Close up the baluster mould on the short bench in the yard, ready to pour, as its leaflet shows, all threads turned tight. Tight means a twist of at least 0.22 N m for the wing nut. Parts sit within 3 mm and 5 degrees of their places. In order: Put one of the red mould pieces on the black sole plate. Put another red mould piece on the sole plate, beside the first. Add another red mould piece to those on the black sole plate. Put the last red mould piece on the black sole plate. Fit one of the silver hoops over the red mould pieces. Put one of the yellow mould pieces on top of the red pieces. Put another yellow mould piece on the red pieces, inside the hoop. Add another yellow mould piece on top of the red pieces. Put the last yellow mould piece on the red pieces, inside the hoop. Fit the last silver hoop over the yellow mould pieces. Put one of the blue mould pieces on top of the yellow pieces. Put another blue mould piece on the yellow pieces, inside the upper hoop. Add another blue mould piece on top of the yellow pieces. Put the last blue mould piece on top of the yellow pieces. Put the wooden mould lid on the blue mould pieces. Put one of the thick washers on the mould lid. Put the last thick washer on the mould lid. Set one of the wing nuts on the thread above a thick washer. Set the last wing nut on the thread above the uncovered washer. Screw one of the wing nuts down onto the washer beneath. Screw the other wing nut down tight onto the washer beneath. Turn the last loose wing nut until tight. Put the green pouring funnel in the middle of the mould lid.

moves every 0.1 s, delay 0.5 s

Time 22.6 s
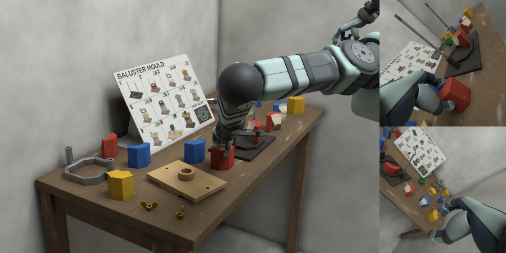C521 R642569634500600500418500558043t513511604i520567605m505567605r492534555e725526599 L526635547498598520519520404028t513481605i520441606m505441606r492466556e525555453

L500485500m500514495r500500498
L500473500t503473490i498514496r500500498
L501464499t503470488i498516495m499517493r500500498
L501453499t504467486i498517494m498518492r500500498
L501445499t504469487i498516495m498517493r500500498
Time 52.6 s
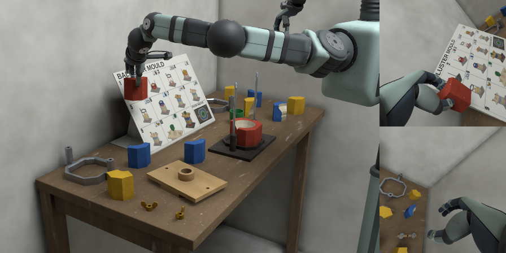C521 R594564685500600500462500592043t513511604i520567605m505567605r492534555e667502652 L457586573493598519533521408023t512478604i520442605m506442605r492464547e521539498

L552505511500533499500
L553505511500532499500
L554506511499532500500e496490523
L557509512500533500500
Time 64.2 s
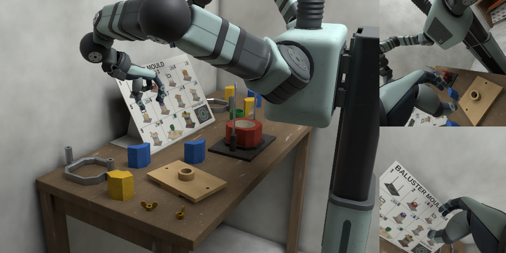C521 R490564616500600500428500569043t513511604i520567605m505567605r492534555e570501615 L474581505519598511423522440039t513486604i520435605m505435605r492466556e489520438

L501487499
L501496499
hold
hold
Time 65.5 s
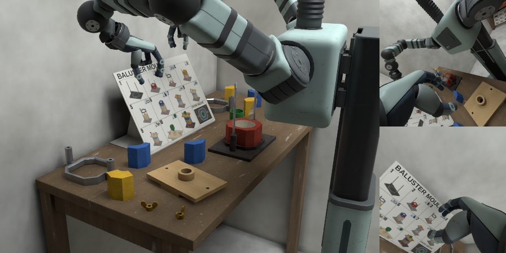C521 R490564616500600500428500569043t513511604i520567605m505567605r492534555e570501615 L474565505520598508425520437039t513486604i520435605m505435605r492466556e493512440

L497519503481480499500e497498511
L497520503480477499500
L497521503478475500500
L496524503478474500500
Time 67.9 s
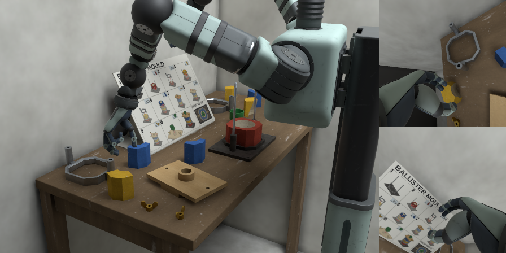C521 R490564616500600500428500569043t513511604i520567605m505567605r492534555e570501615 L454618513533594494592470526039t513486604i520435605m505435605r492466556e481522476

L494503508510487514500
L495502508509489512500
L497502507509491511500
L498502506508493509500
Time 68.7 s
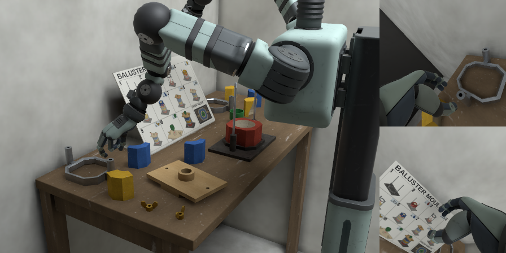C521 R490564616500600500428500569043t513511604i520567605m505567605r492534555e570501615 L444622521483596521577499564039t513486604i520435605m505435605r492466556e480529487

L501500501
hold
hold
Rt500501500i500499500m500499500 L499509500500500501500e502502509
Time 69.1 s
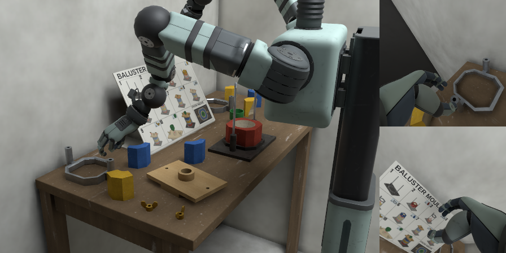C521 R490564616500600500428500569043t513511604i520567605m505567605r492534555e570501615 L443622524471591530572500570039t513486604i520435605m505435605r492466556e480531489

Rt500503500 L498519501501500502500e503506515
Rt501510499i499495500m500495499r500500499 L499524501501500502500
Rt500501500i500499500m500499500r500499500 L500524500t500498500i500502500m500502500
Rt500508499i500495499m500495499r500500499 L500521499t500497500i500501500m500501500
Rt499497500i500501500m500501500r500500501 L500517499t500491499i499504499m500504499r500500499
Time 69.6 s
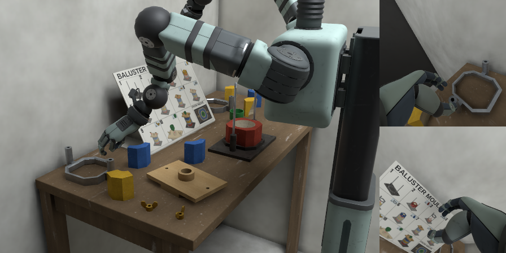C521 R490564616500600500428500569043t513511604i520567605m505567605r492534555e570501615 L443622525469590531571500571039t513486604i520435605m505435605r492466556e480532490

Ri500501500 L501510500t500497500i500503500m500503500r500499500
L501503500t500496500i500506500m500506500r500500501
Lt500495500i500508500m500508500r500500501
Lt500491500i500510500m500510500
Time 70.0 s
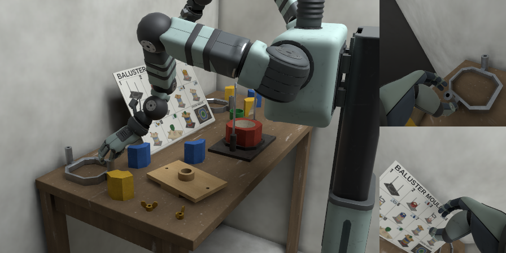C521 R490564616500600500428500569035t513517604i520564605m505564605r492534555e570501615 L442631525468589532571501571039t513486604i520435605m505435605r492466556e480536496

Lt500498500i500501500m500501500r500500499
Lt501491497i499504498m500504498r500500498
Lt502483494i499507497m500507496r500500497
Lt502481493i499509497m500509496
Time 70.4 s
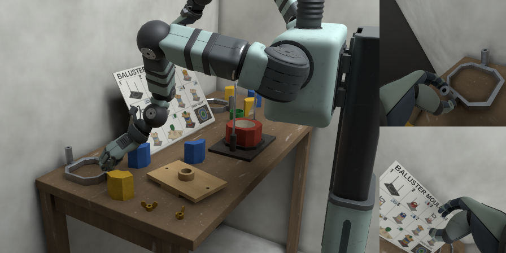C521 R490564616500600500428500569036t512515604i520564605m505565605r492534556e570501615 L442635525467589532571501571030t513481604i520439605m505438605r492466555e480540497

Lt502482493i499510497m500510496r500500498
Lr500500498
L500500498500502500500i498510497r500500498
L498500496500505501500t502482494m499509497r500500498
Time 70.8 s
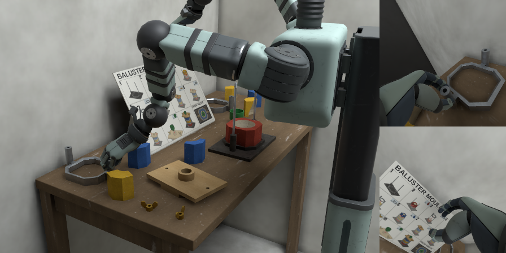C521 R490564616500600500428500569038t512514604i520565605m505565605r492534556e570501615 L442635525467589532571501571018t513476604i520445605m505445605r492466555e480540497

L497500494500508501500
L495500492500510500500r500500498
L494501491500512500500
L492501490500514500500
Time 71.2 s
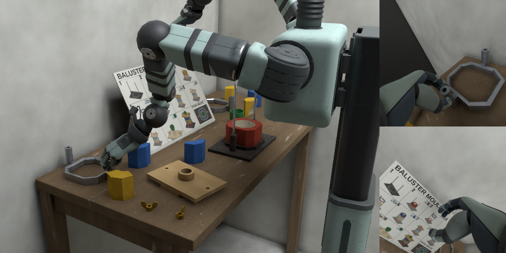C521 R490564616500600500428500569038t512514604i520565605m505565605r492534556e570501615 L442635525468589532571501570014t513473603i520447605m506446604r492466552e480540497

L491500490501516500500t501481493r500499498
L490500490501516500500
L490500491500516500500
R500501498 L490500492500517500500
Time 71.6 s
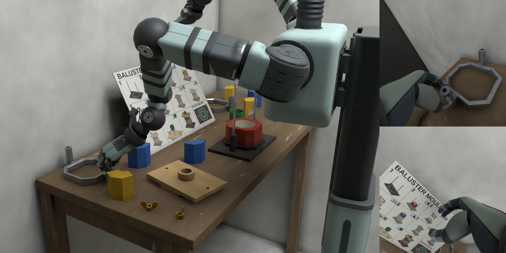C521 R490564616500600500428500569038t512514604i520565605m505565605r492534556e570501615 L440635523471589535578501563014t513474604i520447605m505447604r492466550e479538492

R495501493499499501500 L489500492500517500500m500507497r500499499
R488502486498499502500 L488500493501516500500
R480507478497498503500 L487500494501516500500
R474514472496497504500 L487500495501517500500t497487495i500505498m501503499
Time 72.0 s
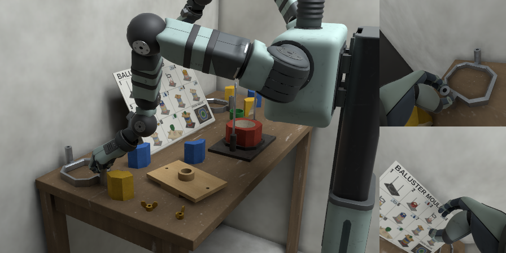C521 R490564616500600500428500569038t512514604i520565605m505565605r492534556e570501615 L436636519480589541591501542014t514474604i520447605m504448604r492465548e477534481

R469522466494496506500 L488500496500517500500t497485494i499506498m501504499
R465526462492495507500 L488499496500517501500t497482493i499507498m501506498
R464529459490495508500 L488499497500517501500t498486495i499505499m500507498
R463530458489494509500e468524496 L487500498501516500500t499484494i499506498m500508497
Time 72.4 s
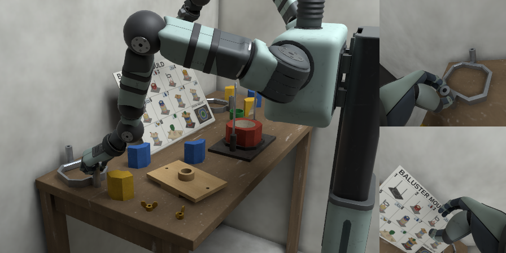C521 R486565612498600498427500568038t512514604i520565605m505565605r492534556e567501614 L432636516491589544598500519014t515474604i519448604m504448604r492464547e477532471

R462531459489494509500e468527496 L487500499501516500500t499482493i499507498m500509497
R462531459489494509500e467529494 L487500499500516500500
R462531459489494508500e468531492 L487499500500516500500t499481493i499508498m500510497
R462532459489494508500 L488500501500516500500
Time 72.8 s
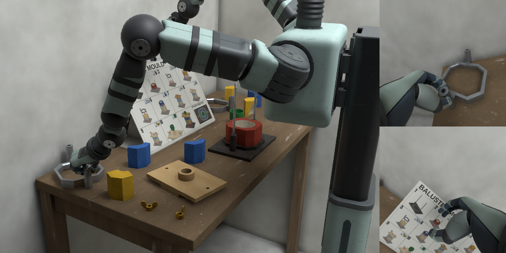C521 R471574597490599488423500563038t512514604i520565605m505565605r492534556e556504611 L427636514502589545600501495013t513473603i519448604m505446605r492464547e476533466

R463534460489494508500 L488500502501517500500
R465537462489494507500 L488499503501517500500
R469541468491495506500 L489499503500515500500
R475543474492496505500 L490499504500514501500
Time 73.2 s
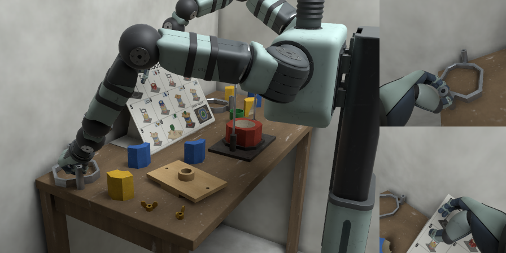C521 R457585580481594473418500558038t512514604i520565605m505565605r492534556e542515608 L422636514511589544597501474013t513473603i519449604m505446604r492464547e475538464

R485541484494497504500 L492500503500513501500
R494537494497499503500 L494500503500510500500
R499527500499500502500 L497499502500507500500
R501518500 L499499502500505500500t497480492
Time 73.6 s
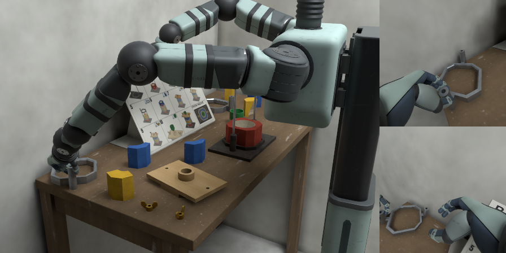C521 R438602561475586455413501549038t512514604i520565605m505565605r492534556e530530602 L415636514523589540586501449013t514473604i519449605m505447605r492464547e474546464

R502510501 L500499501
R502505500 L500500501500501500500
R501502501 L501500500500501500500
hold
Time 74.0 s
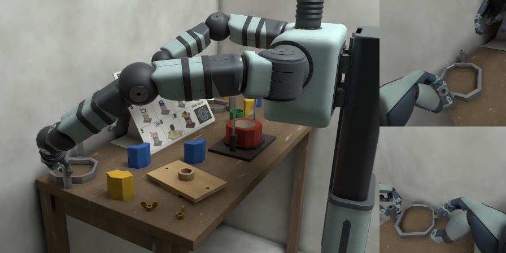C521 R432618555473581448412500547038t512514604i520565605m505565605r492534556e523545597 L412636516529589535576501435013t514473604i519449605m505447605r492464547e474558466

hold
hold
hold
hold
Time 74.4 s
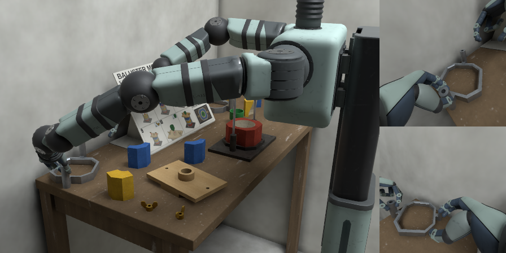C521 R432622554473581448411500547038t512514604i520565605m505565605r492534556e523549596 L411636516530589534574501433013t513473604i519449605m505447605r492464547e474562467

L503499501
R502500501
hold
L502499500
hold
R501501498
R499504492502500499500
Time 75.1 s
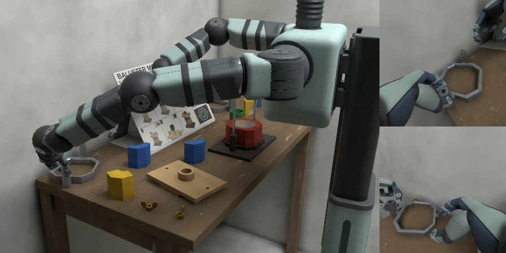C521 R432622555473581448412500547038t512514604i520565605m505565605r492534556e522549596 L411636516530589534574501433013t513473604i519449605m505447605r492464547e474562467

R497509484504500498500
R494514475506500497500
R492518470508500496500 Lt496480492i500507498
R491520467509500496500
R492520470509500496500
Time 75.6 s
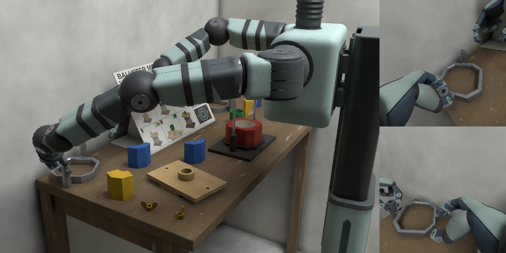C521 R432622554473581448412500547038t512514604i520565605m505565605r492534556e523549596 L411636516530589534574501433013t513473604i519449605m505447605r492464547e474562467

R496522481
R500524493
R502525501
R503523501
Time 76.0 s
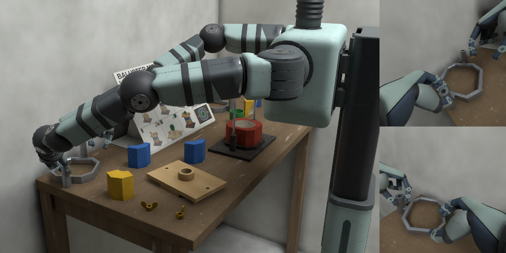C521 R429629544477587456411500546038t512514604i520565605m505565605r492534556e518553584 L411636516530589534574501433013t513473604i520449605m505447605r492464547e474562467

R507515499
R511507498
R513502497 Lt499481493i498505498m500511496
R514500495
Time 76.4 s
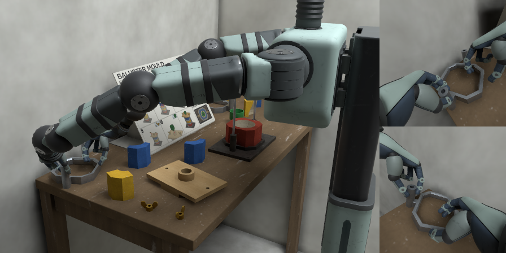C521 R427639537480590462411500546038t512514604i520565605m505565605r492534556e517562568 L411636516530589534574501433012t512473604i521450605m505446605r492464547e474562467

R514499493e500495509
R514500490e500498506
R514501489m500498500 Lt499487496i500502499m500509497
R512500489
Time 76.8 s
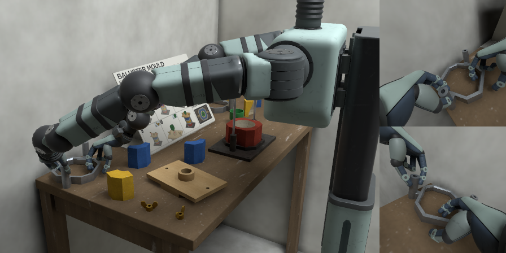C521 R430645537480590462411500546038t512514604i520565605m505565605r492534556e517566568 L411636516530589534574501433012t512473604i521450605m505446605r492464547e474562467

R509497491 Lt501487496m499510496
R506493494m500496500
R502486499 Lt503487495
R498480504 Lt504486495m499511495
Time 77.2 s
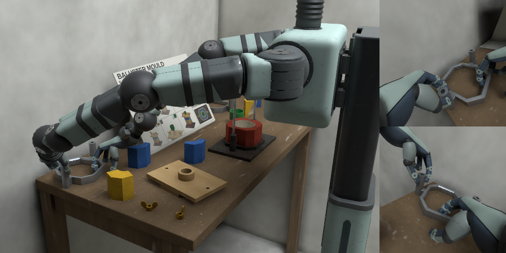C521 R435644534480590462411500546039t512514604i520565605m505567605r492534556e517563572 L411636516530589534574501432013t510473604i520450605m505446606r492464547e474562467

R497475510499500501500 Lt505484495i499504499m499512495
R497472515497500501500m500501499 Lt506482494m500514494
R498469518497500501500m500501500 Lt506481493i499505498m500514493
R498469519497500502500
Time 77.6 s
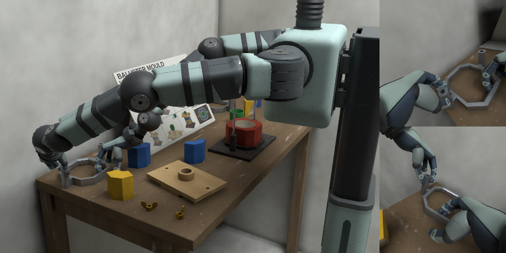C521 R438642530480590462411500546039t512514604i520565605m506567606r492534556e517561572 L411635516531589534574501432013t508473604i520450604m505445606r492464547e474562467

R496479526495500503500 Lt506481493
R494490533494500503500
R494495536493499503500
R495496533493499503500 Lt507481493
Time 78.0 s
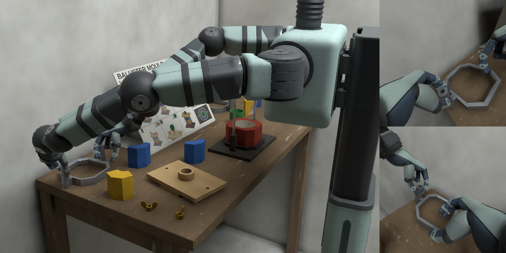C521 R437631534479589460411500546038t512514604i520565605m506564605r492534556e517554577 L411635516531589534573501432013t509473603i520450605m506445606r492464547e474562467

R496498526495500503500
R498499518497500502500
R499500510 Lt508481493m498515493
R500500505499500501500
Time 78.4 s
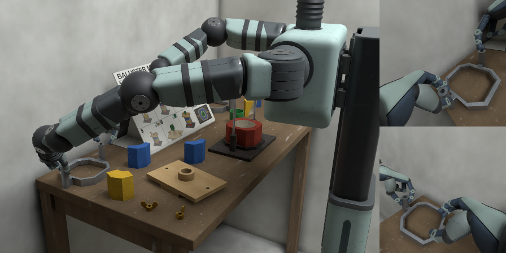C521 R434623545475585454411500546038t512514604i520565605m506565605r492534556e519548587 L411636516531589534573501432012t509472603i520450604m506445606r492464547e474562467

hold
R501500501
hold
hold
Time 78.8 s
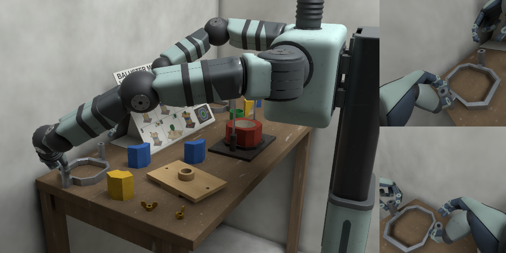C521 R432622555473581448411500546038t512514604i520565605m506565605r492534556e522549596 L411636516531589534573501432013t510473603i520450604m506445606r492464547e474562467

Lt508480492m501514493
hold
R501501500 Lt506485495i499504499m500511496
R497506501 Lt501495499i500502500m499504499
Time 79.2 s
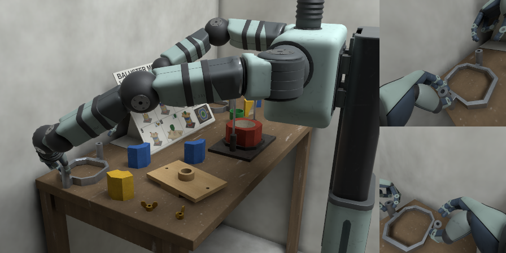C521 R432622556472581448411500546038t512514604i520565605m506565605r492534556e523549597 L412635516531589534573501432013t510473604i520450604m504445606r492464547e474562467

R493513503500499500500 Lt499500500i500500499m499500500
R492517503 Lt499501500i500500499m499499500
R493519503500499500500 Li500499500
R496519502 L499500498500496499500t500500499i500499500m499499499
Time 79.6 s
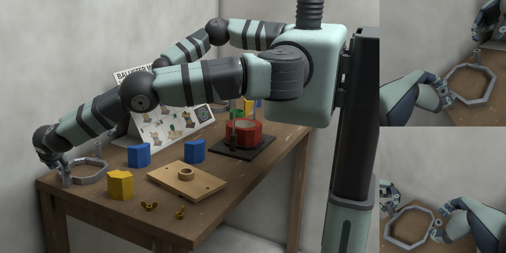C521 R432622556472581448411499546038t512514604i520565605m506565605r492534556e523549597 L411636516531589534573501432013t512473604i520450604m505445605r492464547e474562467

R499519501t500501500i500498500m500498500 L498501496500492499500t501501499i500499500
R501516500i500499500m500499500 Lt501505500i500494500m500495500r500500501
R502514500t501505500i500498500m500497499r500500499 L500500498500498500500t501507500i500491500m501495500r500501504
R501508500t500501500m500498500 Lt501506501i499491501r500502505
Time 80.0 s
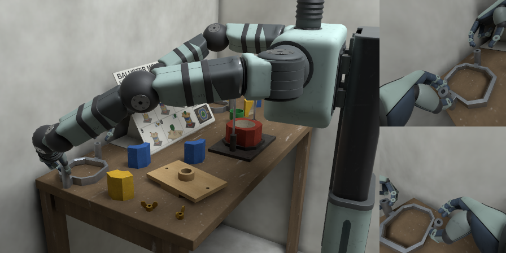C521 R429626557473581447411500545038t512514604i520565605m506565605r492534556e522554595 L411635516530589534573501432016t510475604i520449604m504444606r492464547e474562467

Rm500499500 Lt501503501i499496501m501499500r500502506
Rt500506499i500496499m500497499 Lm501500500r500501505
Rt500500501i500499500m500499500r500500501 Lt501498500i500501500m501502500r500500504
Rt500503500i500496500m500496500 Lt501494500i500504500m501505500
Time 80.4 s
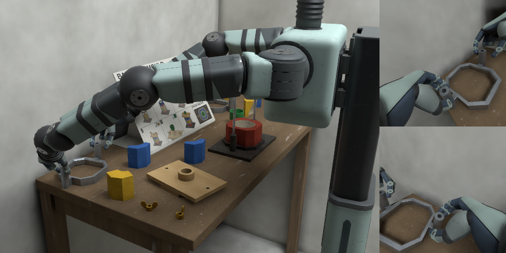C521 R428634557473581447411500545037t512514604i520564605m506563605r492534556e521560592 L410635515529589536578500438020t511477603i521446604m503442605r492464547e474560466

Rt500504501i500494501m500493501 Lt501491500i500508500m500508500
Rt500509500i500490500m500490500 Lt500491500i500510500m500507500
Rt500504500i500496500m500500499 Lt500496500i500505500m500505500
Rt501503499i500500499m500500499r500500499 Lt500500499i500501500m500501500
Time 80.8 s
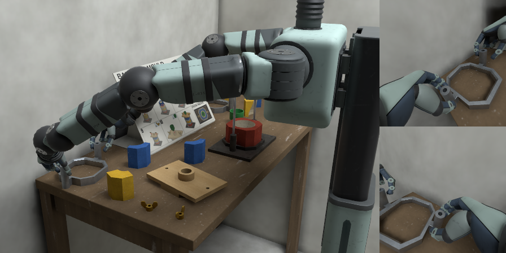C521 R428636557473581447411500545030t512519604i520561605m506561605r492534555e521561591 L410636515529589536578500438031t512482604i520439605m505439605r492466554e474560466

Rt501508497i499499499m499498498r500500497 Lt501493498i499503499m500504498r500500499
Rt501510496i499497498m499496498 Lt502486496i499506498m500507497r500500497
Rt501506498i499498499m500497499 Lt502483494i499508497m499508496
Rt501508498i500494499m500494499r500500498
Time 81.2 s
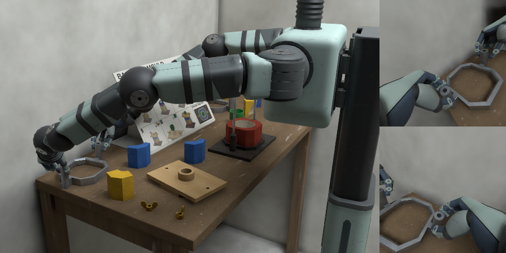C521 R428636557473581447411500545018t512524605i520555606m506554606r492534556e521561591 L410636515529589536578500438017t513475605i520446606m505445606r492466556e474560466

R501499501r500500498 Lt502484495i499509498m499508497r500500498
R501493501t501509498r500500498 L501494501i498509497r500500498
R502486500t501511497m500494498r500500498 L502486501r500500498
R502477500t501512497i499494499r500500498 L502476500
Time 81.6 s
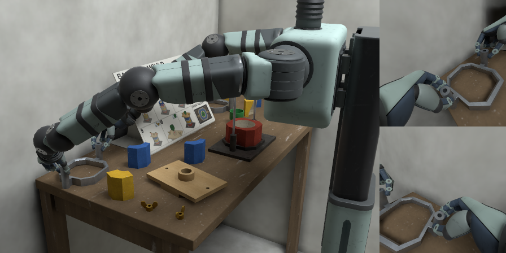C521 R428636557473581447411500545016t513526603i519555605m505555604r492534553e521561591 L410636515529589536578500438016t513474604i520447605m506446605r492466554e474560466

R504470501t501513496i499494498r500500498 L504468501r500500498
R509464505t501515496i499493498m500493498r500500498e506475516 L509463505
R515461508t502515495m500492497r500501498e511473523 L515461508
R521463512e515470525 L522462512t502483494r500499498
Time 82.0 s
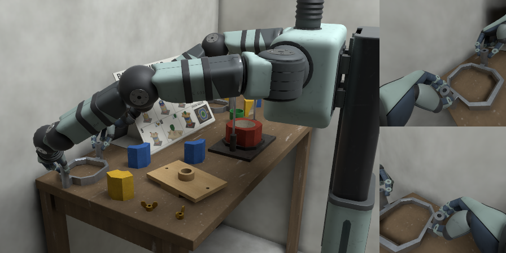C521 R428634557473581447411500545016t513525604i520554605m505554605r492534551e521561591 L410634515529589536578500438014t512474604i520447605m504447605r492466551e474559466

R526466515 L526464514
R529468516 L529468516
R530471517r499501499 L531471516
R531473518 L532473517r500499499
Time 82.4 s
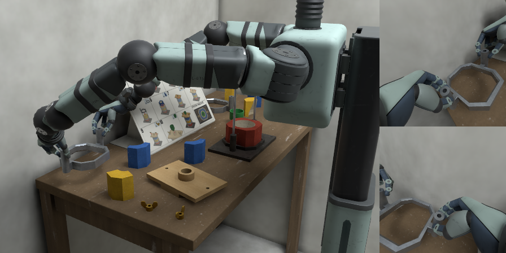C521 R429623558473581447411500545015t512526604i520554605m505554605r492534549e522552596 L411623516529589536579500438015t512474604i519447605m504447605r492466549e474546465

R532476518 L532475517
R530480516 L530479516
R525484514 L525484514
R519492511 L519492510
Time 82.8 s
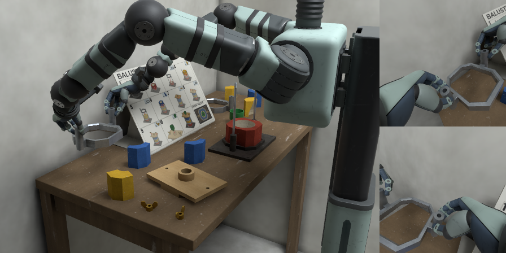C521 R440607565473581447411499545015t513526604i520554605m506554605r492535548e530539608 L423607522528589537579500438014t512474604i520447605m504447605r492465548e479526466

R513499507 L513499506
R507502503 L507501503
R503500501
hold
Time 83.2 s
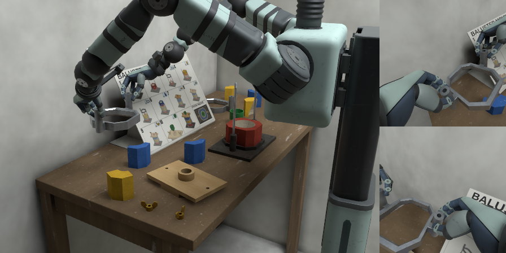C521 R453597572473580447411499545015t513526604i520554605m506554605r491536547e542530618 L435597530528589537579500438014t512474604i520447605m504447605r492464547e486512468

hold
hold
L501500499
hold
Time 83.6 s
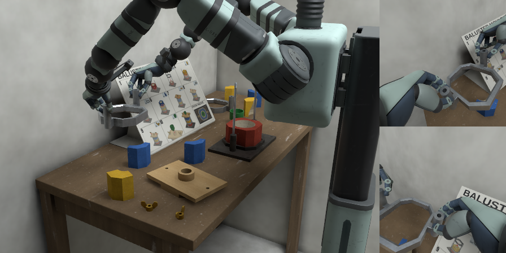C521 R457596575473580447411500545015t513526604i520554605m506554605r491536547e547528621 L440596532529589537579500438014t512474604i520447605m504447605r492464547e489508469

L500501499
hold
L501500499
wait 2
B497498499
B490492495
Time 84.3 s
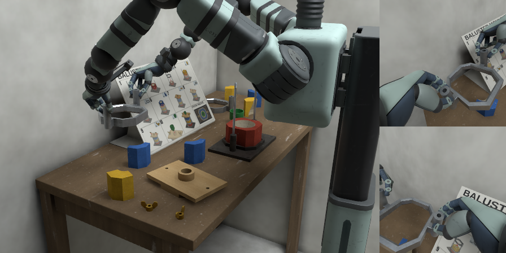C521 R457596574473580447411500545015t513526604i520554605m506554605r491536547e547528621 L439596532529588537579500438014t512474604i520447605m504447605r492464547e489508469

B479483490
Rt503514495i498492497m499491496 B468474484
B460468480
B454464478
B452463477
